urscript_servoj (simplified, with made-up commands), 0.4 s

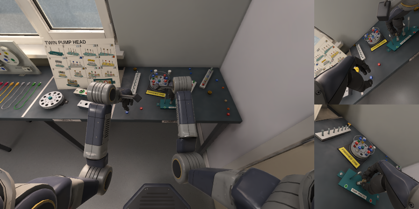R joints -35 37 30 79 -21 -74 3, 601 -83 71, 0 0 -100, 100 -1 0, 6, tips 15 35 125, 24 57 126, 6 56 125, -10 41 61, -21 41 55. L joints 0 24 -9 110 3 -96 2, 495 141 129, -1 0 -100, -99 14 1, 20, tips 15 -29 125, 24 -64 126, 7 -64 125, -10 -41 66, -21 -39 60. Torso joints 581. Base. Head 0 52. Camera 109 1 636, 61 0 -79, 0 -100 0
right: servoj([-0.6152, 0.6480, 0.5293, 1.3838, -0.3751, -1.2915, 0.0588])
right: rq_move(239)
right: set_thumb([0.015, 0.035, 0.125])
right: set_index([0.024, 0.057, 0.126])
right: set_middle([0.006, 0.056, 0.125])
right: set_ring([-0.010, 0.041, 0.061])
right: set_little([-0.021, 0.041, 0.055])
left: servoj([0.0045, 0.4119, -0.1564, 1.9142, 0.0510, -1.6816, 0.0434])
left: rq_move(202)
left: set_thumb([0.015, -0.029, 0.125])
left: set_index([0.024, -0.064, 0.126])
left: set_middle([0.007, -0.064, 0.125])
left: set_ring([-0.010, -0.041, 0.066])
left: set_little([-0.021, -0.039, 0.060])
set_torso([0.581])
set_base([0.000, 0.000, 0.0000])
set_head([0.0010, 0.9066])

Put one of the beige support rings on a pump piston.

right: servoj([-0.6153, 0.6144, 0.5322, 1.3512, -0.3642, -1.2310, 0.0766])
right: rq_move(255)
right: set_thumb([0.015, 0.041, 0.123])
right: set_index([0.023, 0.052, 0.124])
right: set_middle([0.006, 0.053, 0.124])
left: set_index([0.024, -0.064, 0.125])
set_base([0.000, 0.000, -0.0001])
